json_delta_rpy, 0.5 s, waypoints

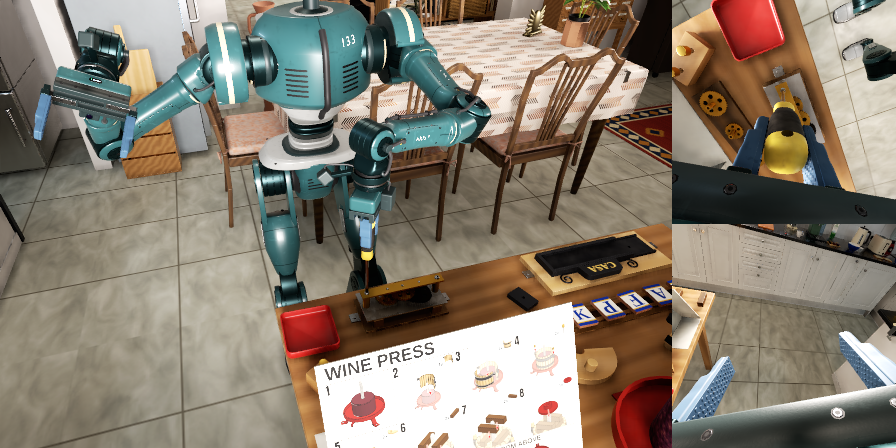R 402 -468 474, 90 -17 -41, 3 -90 43, 110. L 490 -8 238, 0 1 -100, -81 59 1, 33. Base. Camera 1154 -261 816, -76 21 -61, 28 96 -1

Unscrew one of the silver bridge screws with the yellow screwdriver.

{"right": {"position": {"x": 0.6, "y": 0.1, "z": -0.3}}, "left": {"position": {"x": -1.1, "y": 0.3, "z": -5.0}, "rotation": {"roll": -0.4, "pitch": 0.5, "yaw": 14.4}, "grip": 0.00}, "base": {"forward": -0.1, "left": 0.2, "turn_left": 0.0}}
